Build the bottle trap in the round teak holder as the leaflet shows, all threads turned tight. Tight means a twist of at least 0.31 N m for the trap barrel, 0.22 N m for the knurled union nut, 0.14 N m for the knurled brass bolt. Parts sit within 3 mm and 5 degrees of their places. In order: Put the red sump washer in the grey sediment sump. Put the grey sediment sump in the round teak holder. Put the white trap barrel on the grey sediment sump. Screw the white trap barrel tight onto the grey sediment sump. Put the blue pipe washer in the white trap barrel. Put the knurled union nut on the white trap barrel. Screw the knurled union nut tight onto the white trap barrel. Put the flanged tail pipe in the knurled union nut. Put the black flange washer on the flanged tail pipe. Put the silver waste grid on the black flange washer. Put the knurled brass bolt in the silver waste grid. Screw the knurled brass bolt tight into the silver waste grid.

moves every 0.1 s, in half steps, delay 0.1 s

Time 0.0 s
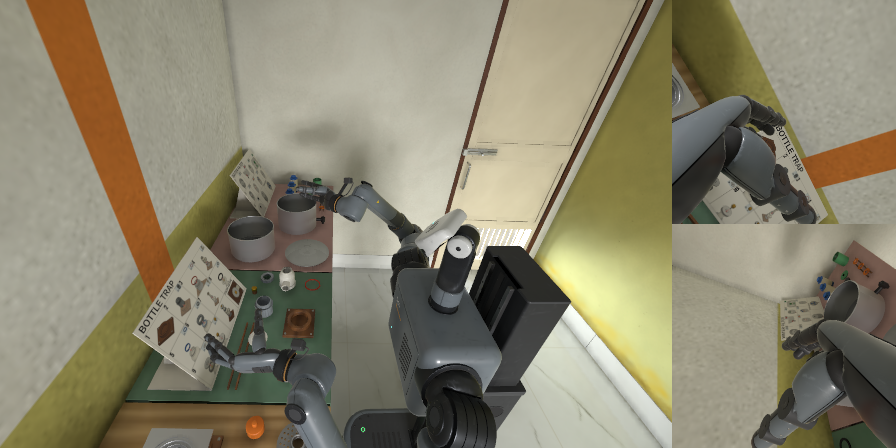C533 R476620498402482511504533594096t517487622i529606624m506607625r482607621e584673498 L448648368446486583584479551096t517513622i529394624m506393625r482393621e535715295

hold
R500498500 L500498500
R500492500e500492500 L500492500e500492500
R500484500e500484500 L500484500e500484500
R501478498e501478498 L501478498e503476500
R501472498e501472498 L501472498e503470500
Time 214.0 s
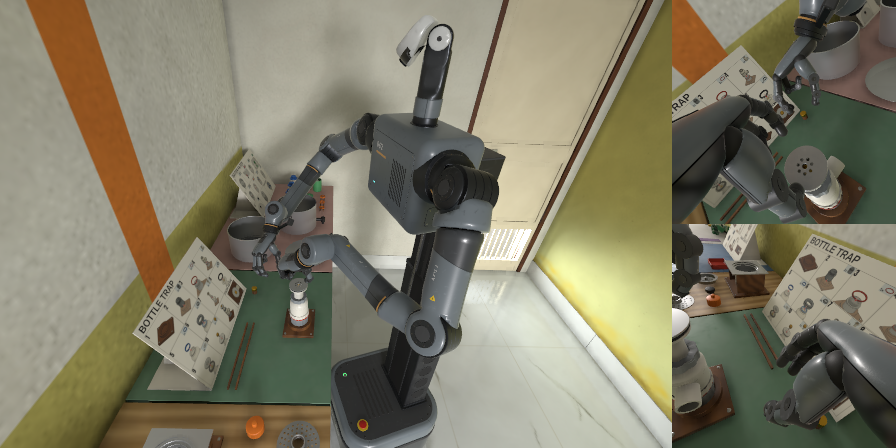C533 R446691466530591472432499427042t517517623i526575624m506575625r487540567e500602549 L474670436511597522590499457039t517492617i527416618m506456575r487460566e556628351

R445542524516438532500t500504500i500498500m500498500r500500499 L480520450566486459500
R448544523512440531500t500502500i500499500m500499500r500501500 L482528451566484459500
R453546522508446529500t500504500i500497500m500498500r500500499 L481538456566484462500e494506511
R460546520505452526500t500501500i500501500m500501500r500500501 L483550460564484465500e491526538
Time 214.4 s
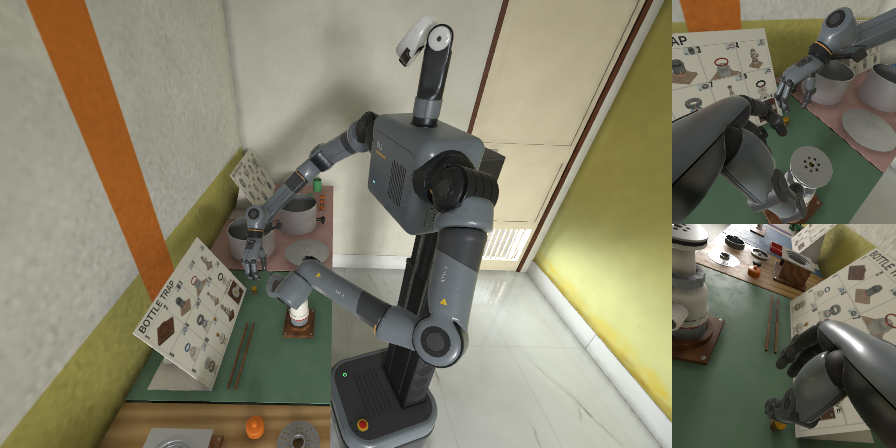C533 R434701472516599494473499404036t517520623i526573625m506573625r487540566e492609538 L471672427534569564592490463039t517492617i527416618m506456575r487460566e556623344

R468546516503462522500i500501500m500501500 L487560470557488470500
R477546510501472516500m500501500 L493564482548490476500
R489542504501486508500 L500564497533492482500
R499532502500496503500 L507556510518496489500
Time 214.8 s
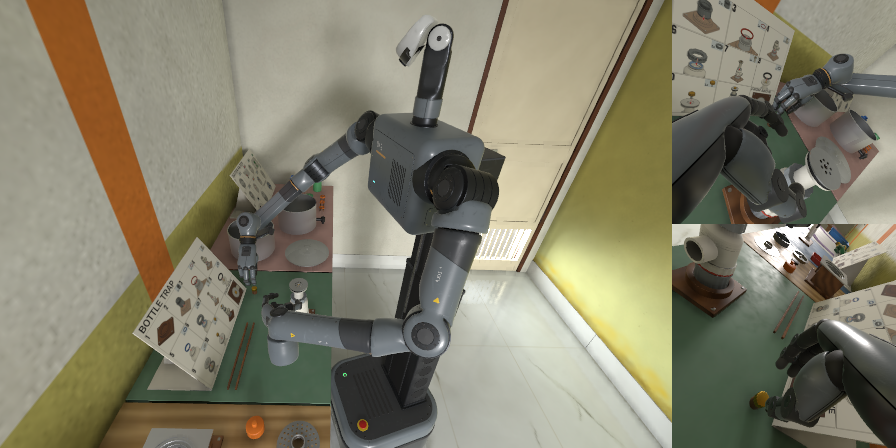C533 R426711475501600499502499400036t517521623i526573625m506573625r487540567e488615525 L468683421538527588592483465039t517492617i527416618m506456575r487460566e551629355

R502516501 L512534524
L511512526
hold
hold
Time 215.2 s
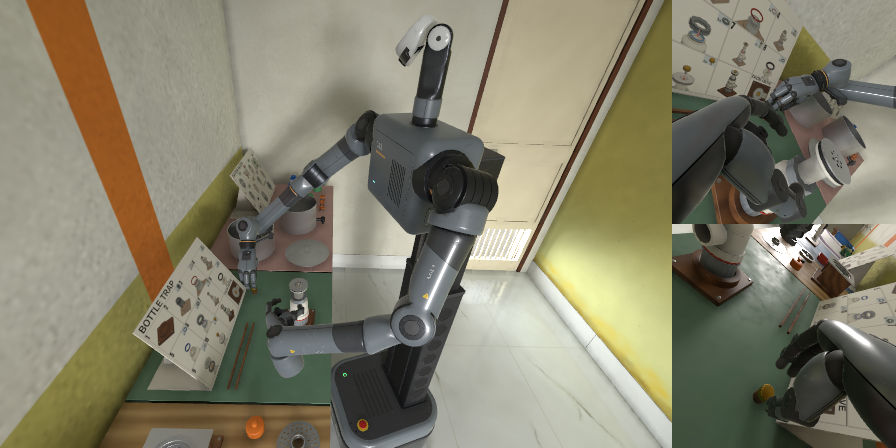C533 R426716476500600499504499400036t517521623i526573625m506573625r487540567e487617521 L469691425538517591592482465039t517492617i527416618m506456575r487460566e548632362

L501502498
R498500499
hold
hold
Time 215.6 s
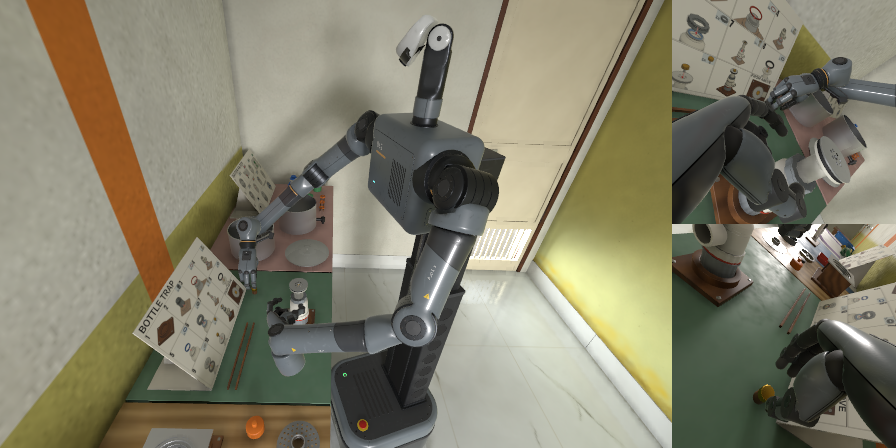C533 R426716476500600499504499400036t517521623i526573625m506573625r487540567e488617521 L470691426538518591592482466039t517492617i527416618m506456575r487460566e549632362

Lt500502501i500498502
Lt500507504i501492505
Lt500514506i501488506
Lt500517504i501486504
Li501488501
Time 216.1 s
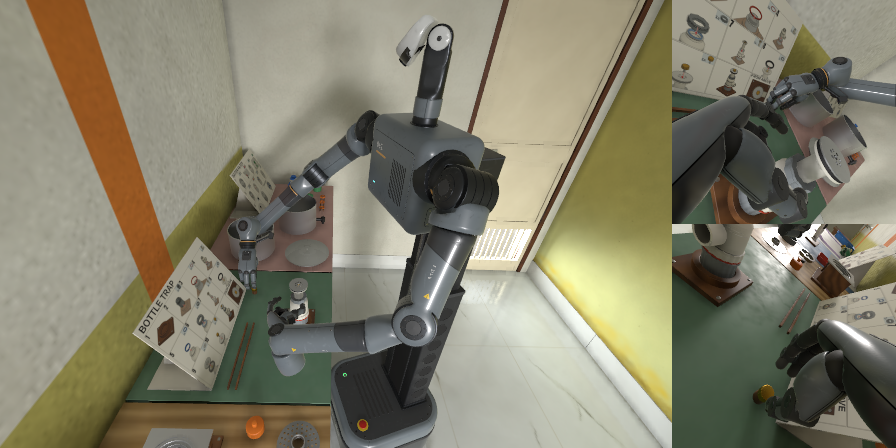C533 R426716475500600499504499400036t517521623i526573625m506573625r487540567e487617521 L470691426538518591592481466051t517499621i528407623m506456575r487460566e549632362

hold
Lt500503499
Li500499500
hold
hold
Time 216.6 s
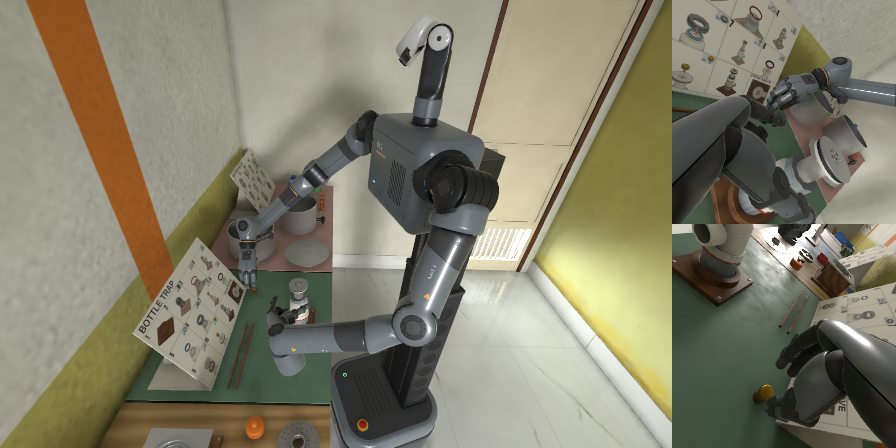C533 R426716475500600499504499400036t517521623i526573625m506573625r487540567e487617521 L470691426538518591592481466070t517512622i529395624m506456575r487460566e549632362

hold
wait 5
R500514503 L509500522t500490502i500503501
R500528503 L516500542t500484502i499509501
R502534501 L520500547503498500500t500482502i499512501
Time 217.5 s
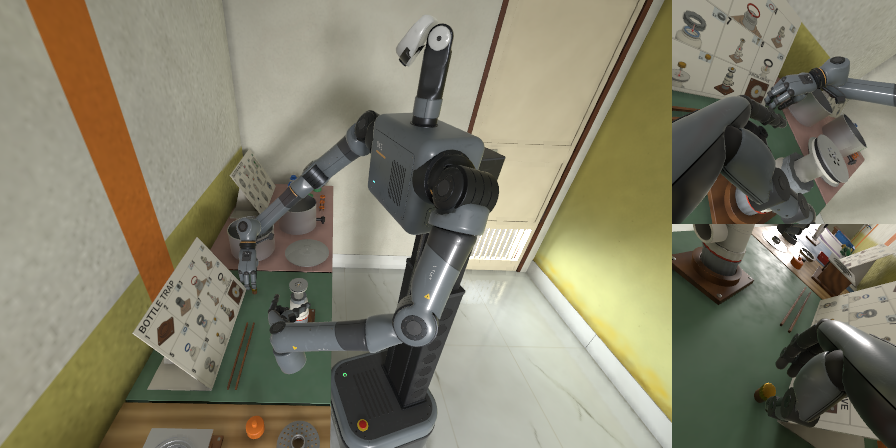C533 R426718476500600499504499400036t517521623i526573625m506573625r487540567e487617520 L471691429538518591592481466065t517508623i529397625m506456575r487460566e550632363

R499532502 L518498543t500486501i499511500
R497528500 L515500536t500494500i499509499
R498520499502500501500 L510498527t500495500i499510500
L506500512t501490499i500506500
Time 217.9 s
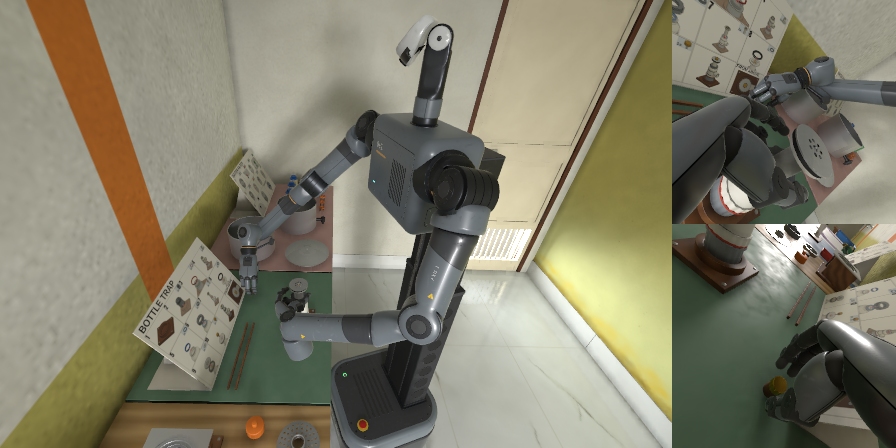C533 R426724476500600499504499400036t517521623i526573625m506573625r487540567e486620508 L474691437537517591592482466041t517492624i527412625m506456575r487460566e553634365

L502500504t500498500i500501500
Lt500498500i500504500
Lt500490499i499515498m500500498r500500498
Lt501480497i498523496m500500497r500500497
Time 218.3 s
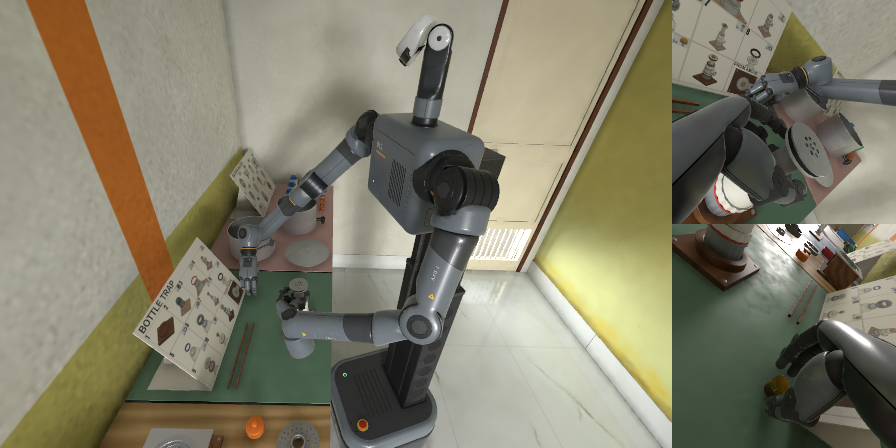C533 R426725476500600499504499400036t517521623i526573625m506573625r487540567e486621506 L475691438537517591592482466034t517488624i527418625m506456575r487460566e554635366

Lt500504500i501497500m500500501r500500501
Lr500500502
Lt499515501i501485502
Lt500506500i501494500
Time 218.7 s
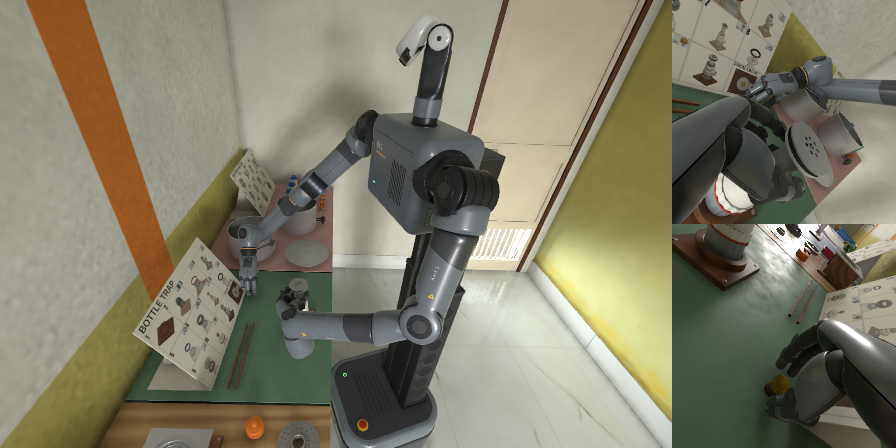C533 R426725476500600500504500400036t517521623i526573625m506573625r487540567e486621506 L475691438537517591592482466032t517487624i526421625m506456575r487460566e554635366

Lt500501500i500499500
Rt500504500i500496500m500496500 Lt500492500i499504500
Rt500509500i499490500m500490500 Lt500486500i499510500
Rt500512500i499488500m500488500 Li499512500
Rt500511500i499489500m500489500 Lt500491500i499512500
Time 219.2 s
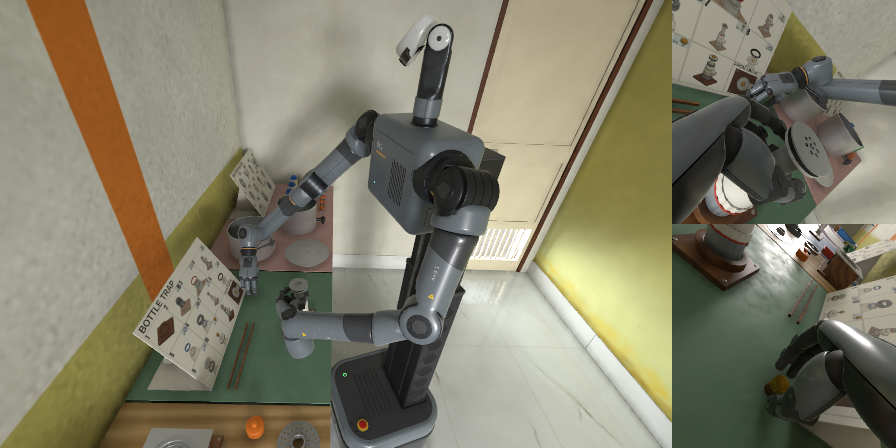C533 R426725476500600500504500400029t517525624i526569625m506569625r487540567e486621506 L475691438537517591592482466028t517484624i526421625m506456575r487460567e554635366

Rt501505499i500497499m500497499r500500499 Lt500492500i499512500
Rt502514495i499493497m500495497r500500497 Lt500491500i499508500
Rt503525490i499488495m500490494 Lt500500499i500503499
Rt503526489i499486494m500489494r500500497 Lt502488496i499514495m500500498r500500498
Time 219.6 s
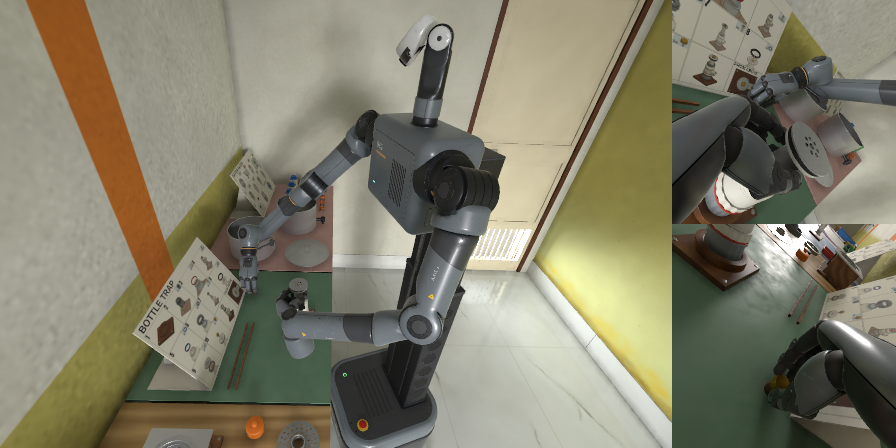C533 R426725476500600500504500400015t517531623i525563625m506562624r487540566e486621506 L475691438537517591592482466014t516476624i525433626m506456575r487460567e554635366

Rt502517494i499489497m500493497r500500497 Lt503477492i498524490m500500497r500500497
Ri499489496r500500497 Lt504470489i498528487
Rr500500497 Li498527488m500500497r500500497
R500492500r500500497 Lt504470490i498528488m500500497r500500497
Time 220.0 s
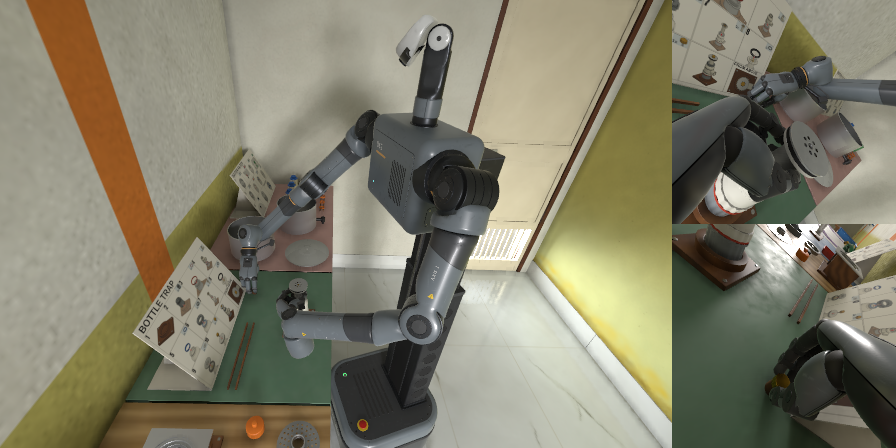C533 R426725476500600500504500400013t517533623i525563625m506561624r487540562e486621506 L475691438537517591592482466012t516474623i525435624m506456573r487460564e554635366

R500486500 Lm500500497
R500478500r500501497 Lm500500497r500500497
R503470500500496500500
R508454496500484500500 Lm500500497r500499497
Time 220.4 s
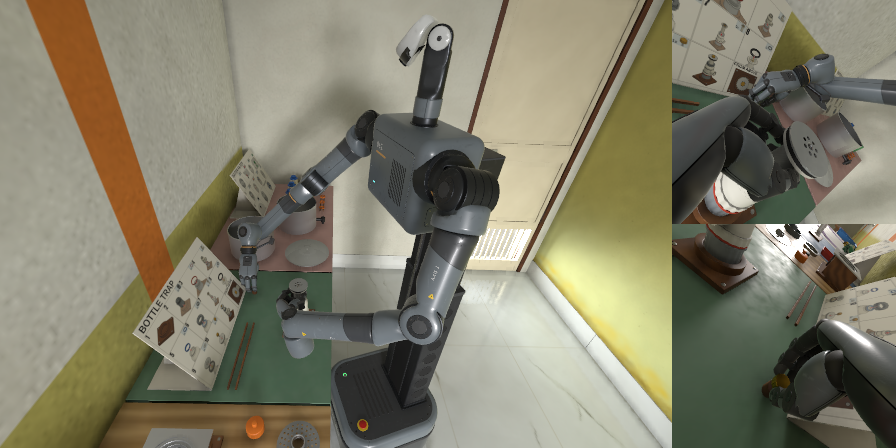C533 R426722476500600500504500400013t517532623i525563624m506561624r487541559e487620512 L475691438537517591592482466012t515474623i525436624m506456569r487460561e554635366

R513438490500470500500r500501499
R526424479500454500500t502520492i499488496m500492496 Lm500500497r500499498
R539416472498440499500t503523491i499487496m500490496r500501499
R549414464500434497500t503526490i499485495m500489495
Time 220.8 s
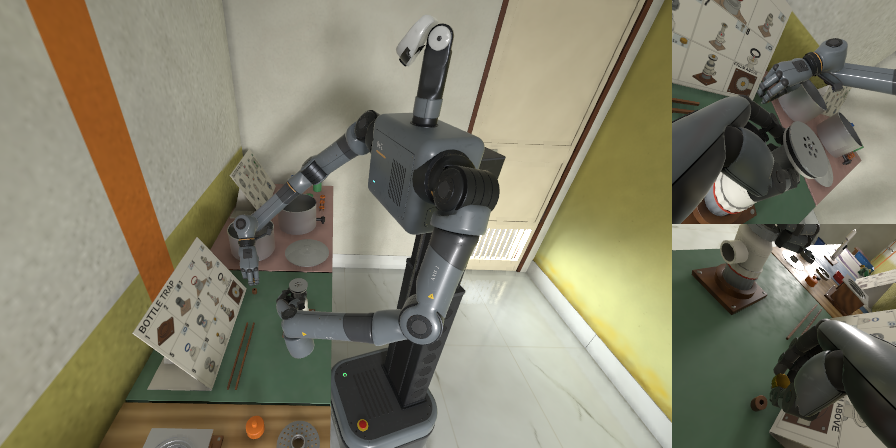C533 R429709474499600500525500403013t517532623i525563624m506561624r487542557e485613524 L475691438537517591592481466012t515474623i525436624m506456566r487459558e554635366

R556416459501432498500 Lm500499498r500499499
R562418454501430498500
R563422452500428497500t504525489
R564424451500426497500
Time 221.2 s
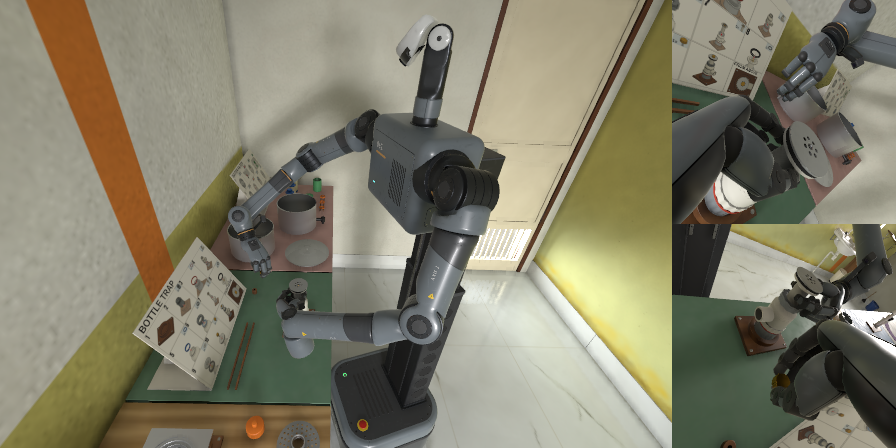C533 R441691465498600500569501427013t516533623i525563624m506562624r486543556e480603529 L475691438537517591592481466012t515474623i525436624m506455563r487458557e554635366

R565428449501426498500
R568432446501426498500
R570436443501424498500
R570442443501422498500 Lt506470489r500499500
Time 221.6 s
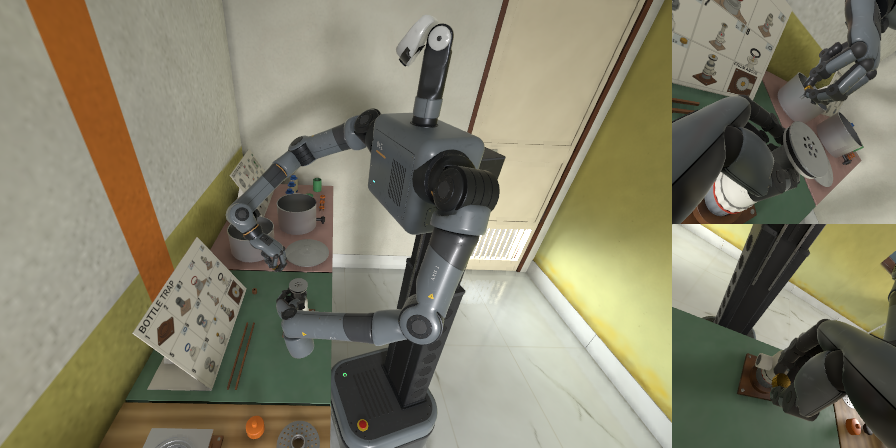C533 R455676454498600499596502474013t516533622i525563625m506562624r486543556e474596524 L475691438537517591592481466012t515474623i525436624m506455563r486458557e554635366

R568454446502424497500
R559468451502430497500
R551484455501438498500
R540506467500452500500
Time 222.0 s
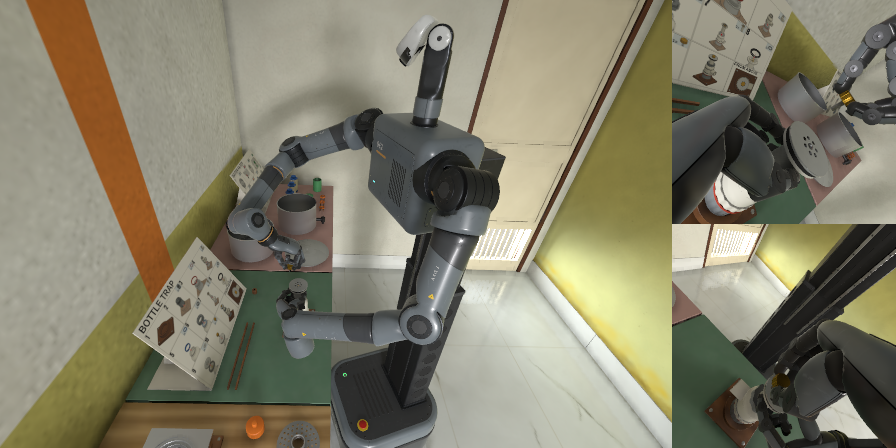C533 R470666443499600499596501529013t516533622i525563625m506562624r486543556e468594511 L475691438537517591592482466012t516474623i525436624m506455563r486457557e554635366

R528524479500466500500
R513534490500482497500t504524490i499484494
R504534498t503516495i499488496m500492497
R502520501500500500500m500493497
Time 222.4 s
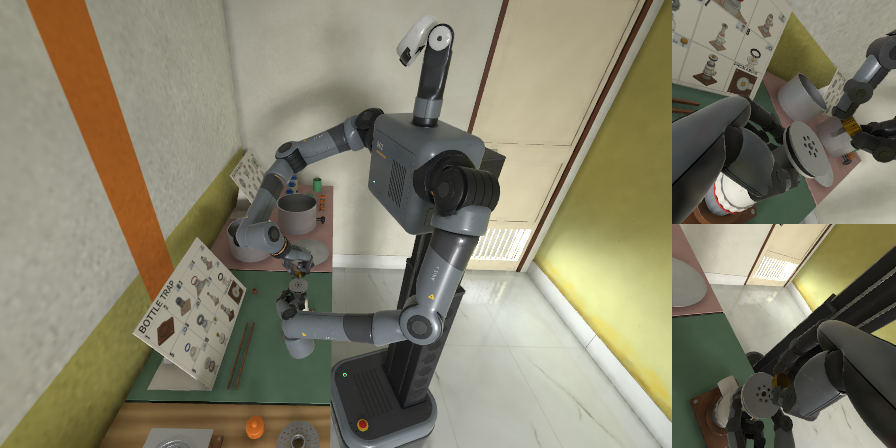C533 R476670437500600499585501553013t517533622i525563625m506562624r486543556e467596502 L475691438537517591592482466012t516474623i525436624m506455563r486457557e554635366

R500506500
Rt502517494
hold
R498500499
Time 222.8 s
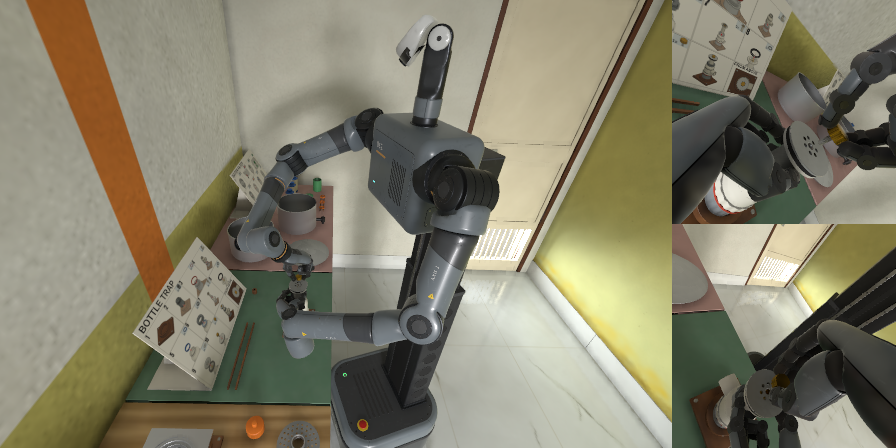C533 R476672437500600499584501553013t517532623i525563625m506561624r486543556e467597501 L475691438537517591592482466012t516474623i525436624m506455563r486457557e554635366

R497504498
R498506496
R498508496
R500510497
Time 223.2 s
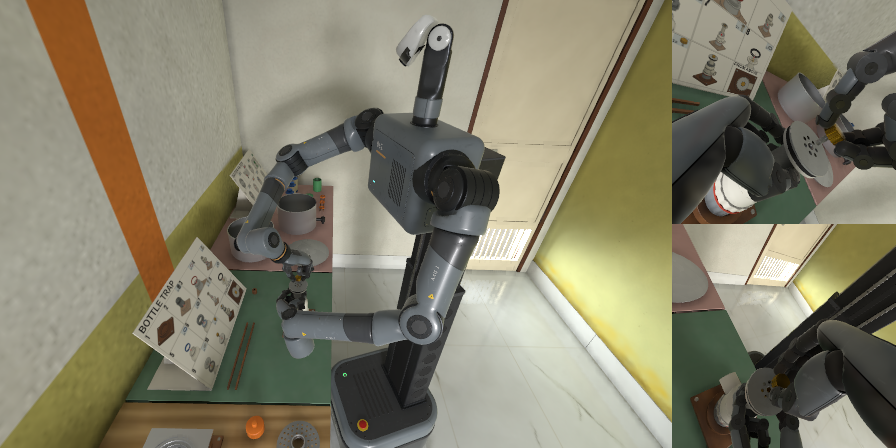C533 R476673437500600499585501553013t517533623i525563625m506561624r486543556e467597501 L475691438537517591592482466012t516474623i525436624m506455563r486457557e554635366

R498510499
R498510499
R500510500
R500500500t502518494 L500500500
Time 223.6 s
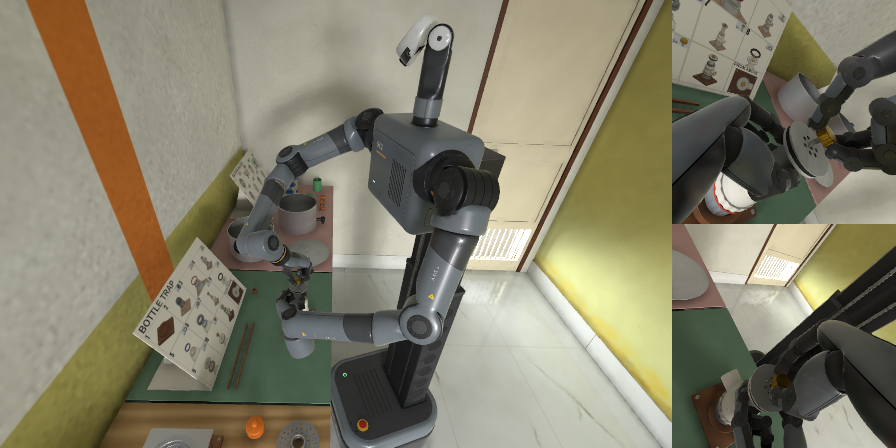C533 R476675436500600499585501553013t517533623i525563624m506561624r486543556e468598500 L475691438537517591592482466012t516474623i525436624m506455563r486457557e554635366

Rt502520493i499487496m500492497
hold
hold
hold
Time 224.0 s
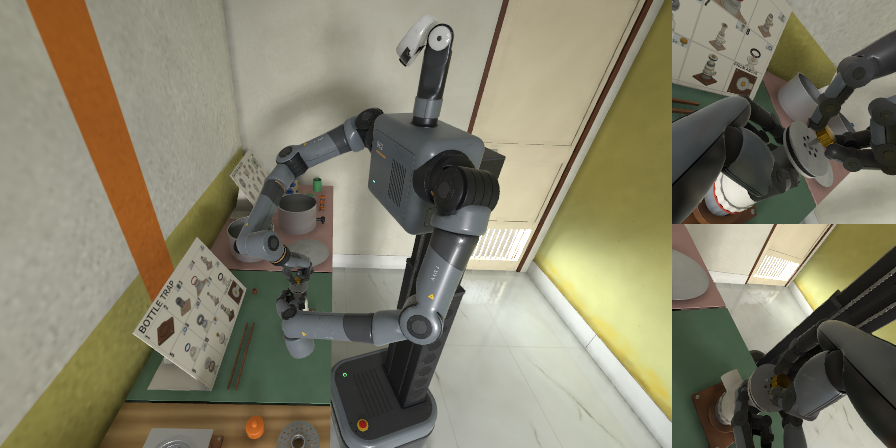C533 R476675436500600499585501553013t516533623i525563625m506561624r486543556e468598500 L475691438537517591592482466012t516474623i525436624m506455563r486457557e554635366

hold
Rt503518494i499488496m500493497
R502504501t502517494
R502508501502500501500
R502512501t503519493i499487495
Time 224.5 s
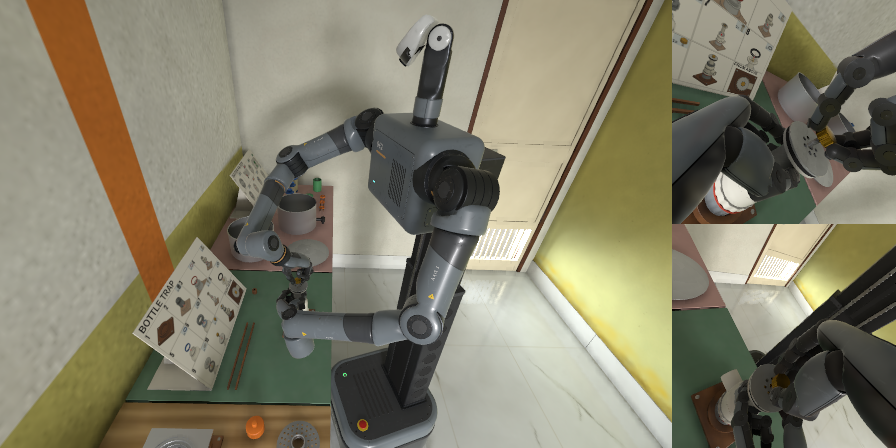C533 R476675436500600499585501553013t516533623i525563625m506562624r486543556e468598500 L475691438537517591592482466012t516474623i525436624m506455563r486457557e554635366

R500498500500500500500t503523491i499486494m500491496
Ri499486495
hold
hold
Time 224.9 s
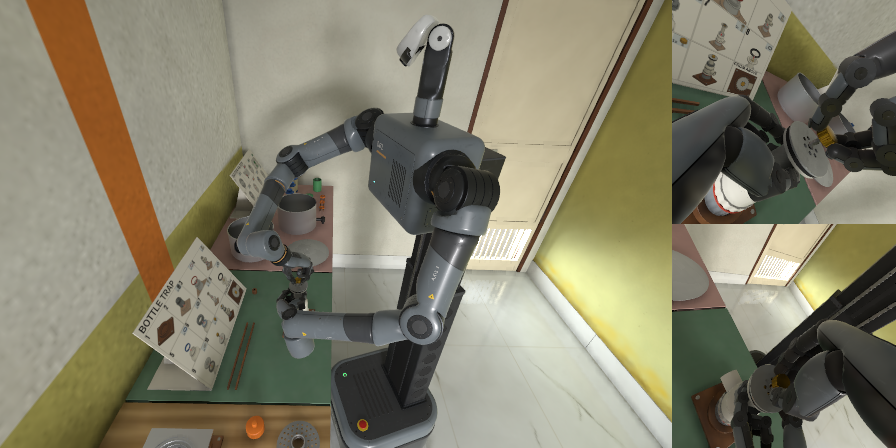C533 R476675437499600499585501553013t516533622i525562624m506561623r486543556e467598500 L475691438537517591592482466012t516474623i525436624m506455563r486457557e554635366

hold
hold
R502502501t503517494i499489496m500494497
R502506501
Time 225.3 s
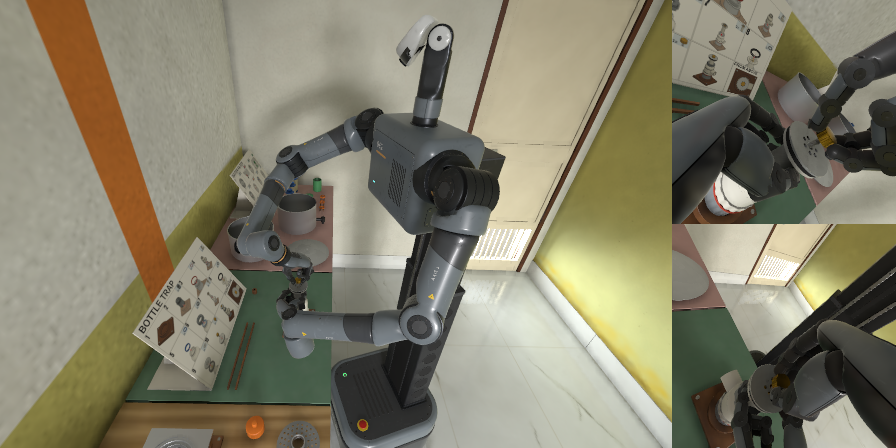C533 R476675437499600499585501553013t516533622i525563624m506561624r486543556e467598500 L475691438537517591592482466012t516474623i525436624m506455563r486457557e554635366

R502510501501500498500 Lt507471489
R500510500
R500510500
R500512500
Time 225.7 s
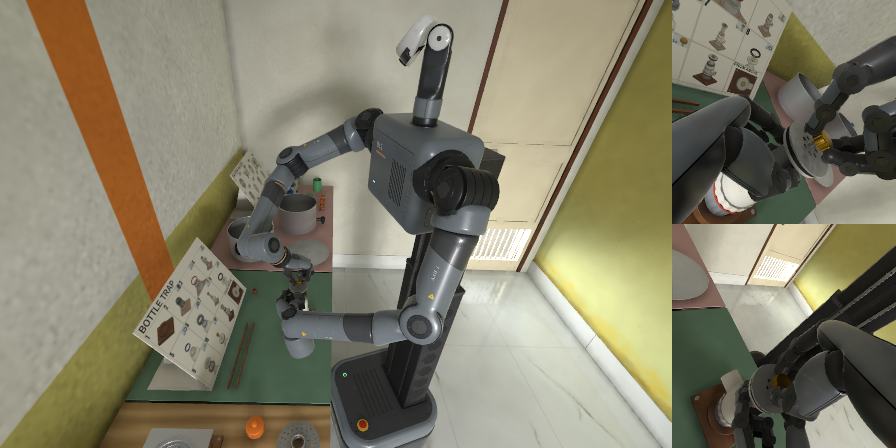C533 R476677437500600499585500553013t517533622i525563624m506562623r486543556e468599499 L475691438537517591592482466012t516474623i525435624m506455563r486457557e554635366

R502510501
hold
R500500500t503520493i499487496m500492498 L500500500
hold
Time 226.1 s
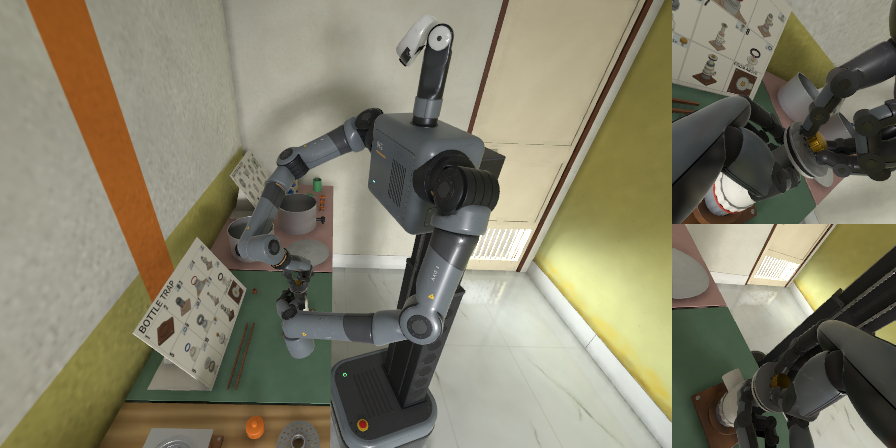C533 R476678437500600500585500553013t517533622i525563624m506561624r486543556e468599499 L475691438537517591592482466012t516474623i525436624m506455563r486457557e554635366

Rm500492497
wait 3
Rt502517494i499488496m500494497 Lt506474491i498526489
Lt505478493i498522491
Lt505481495i498519493
Lt505483495i498517494
Lt505484496i499516495
Lt505485496i499515495
Rt502515495i499489496m500495498 Lt504486497i499513496
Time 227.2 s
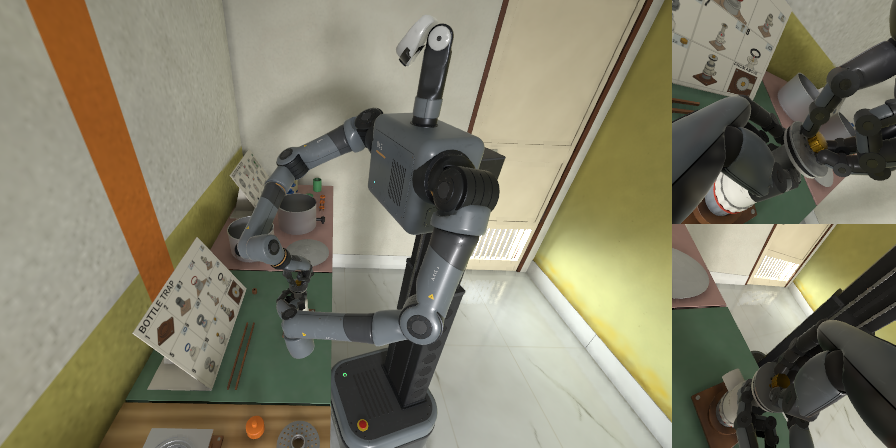C533 R476678437500600500585500553013t517532622i525563624m506561624r486543556e468599499 L475691438537517591592482466013t517475623i525435624m506455563r486457557e554635366

Rt502513496i499490497m500496499e487476490
Rt502511497i499491497m500497499e478454483 Lt504487497
Rt502510497i499492497e477446478 Li499512496
R500500500t501509498i499493498m500498500e478442476
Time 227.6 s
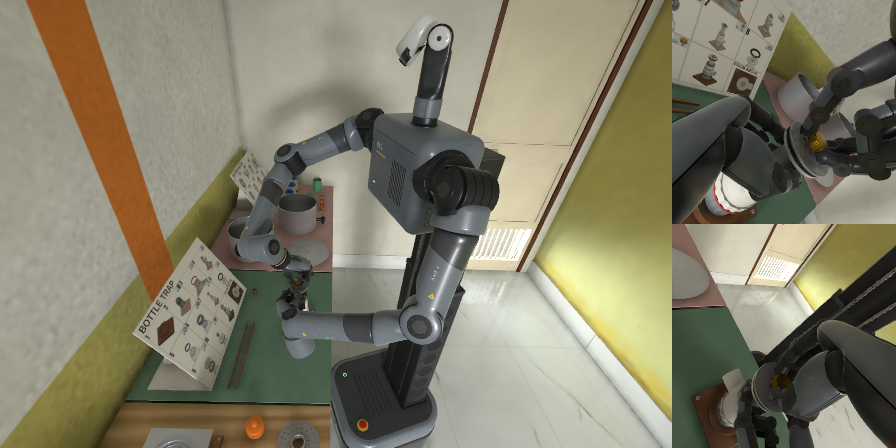C533 R476678437500600500584500553014t517532623i525563624m506562624r486543556e466594497 L475691438537517591592482466013t517475623i525435624m506455563r486457557e554635366

Re482446471 Lt503487497
Rt501509498e486446469
R500500500t501508498i500494498e488444466
Rm500499499e492448464
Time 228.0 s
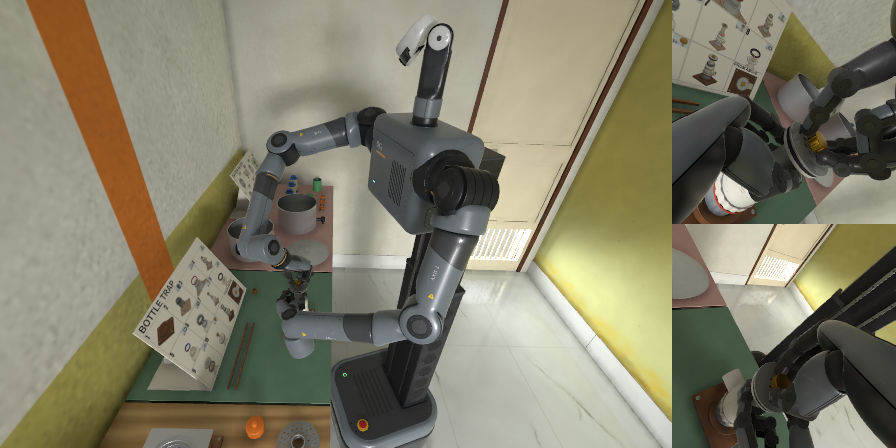C533 R476678437500600500584500554014t517531623i525563624m506562624r486543556e462582491 L475691438537517591592482466013t517475623i525435624m506455563r486457557e554635366

R497500500500508500500e495458474
R497500500500534500500e496476505
R500500503500564500500
R501500506498588499500t502509497i499493498m500497499
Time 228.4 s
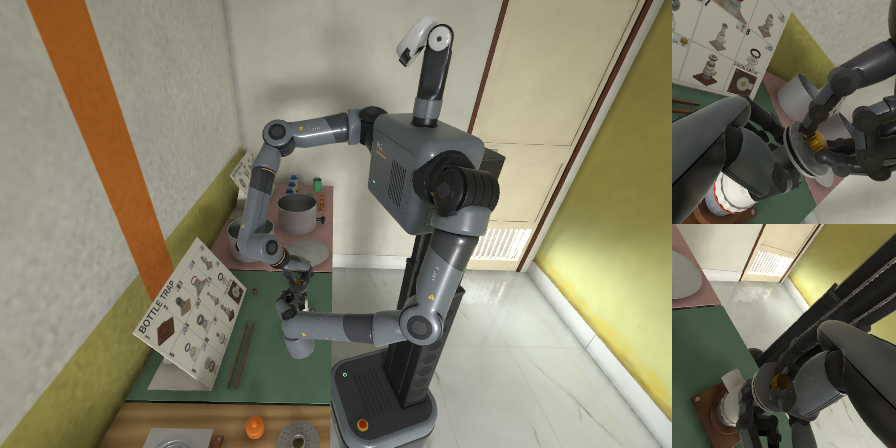C533 R476678437500600500590500544015t516531623i525563624m506562624r486543556e460573487 L475691438537517591592482466013t517475623i525435624m506455563r486457557e554635366

R501500506498600499500t503511497m500496499
R499500504498606499500t503512497i499492498
R500500503500606500500
R502500501500608500500
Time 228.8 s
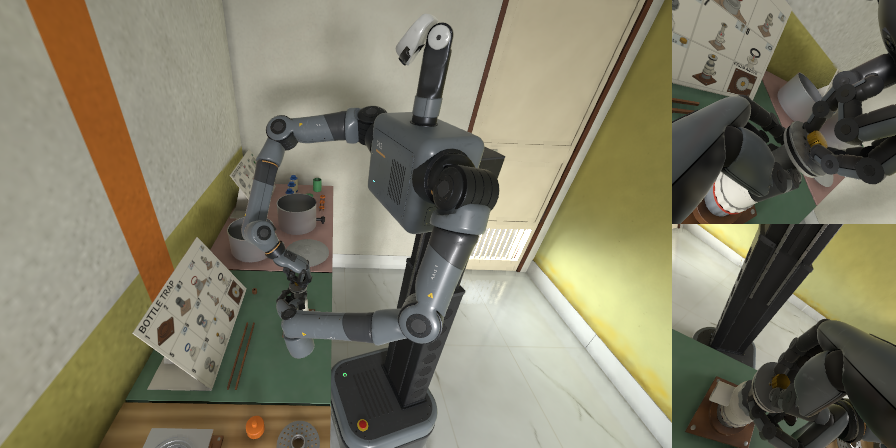C533 R476678437500600500597500475014t516532623i525563624m506562624r486543556e461574505 L475691439537517591592482466013t517475623i525435624m506455563r486457557e554634366

R502500501497606500500
R500500503497608500500
R500500503499608502500
R502500501497608500500
